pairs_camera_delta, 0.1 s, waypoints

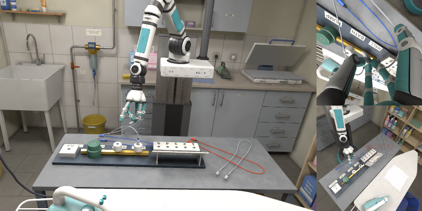R -123 70 1187, -8 99 5, 94 10 -32, 1, tips 0 -6 143, 89 -29 145, 8 5 145, -7 6 145, -89 -29 145. Base. Camera 706, 6 -91 -40

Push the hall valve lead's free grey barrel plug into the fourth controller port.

position x=+22 y=+2 z=+0 rotation rx=-3.6 ry=+11.2 rz=-4.8 grip=-1 thumb thumb_x=+0 thumb_y=+2 thumb_z=-1 index index_x=+1 index_y=-1 index_z=+0 middle middle_x=-5 middle_y=-1 middle_z=-3 ring ring_x=+5 ring_y=-2 ring_z=-3 little little_x=+0 little_y=+0 little_z=+0 | base forward=-1 left=+0 turn_left=+0.0
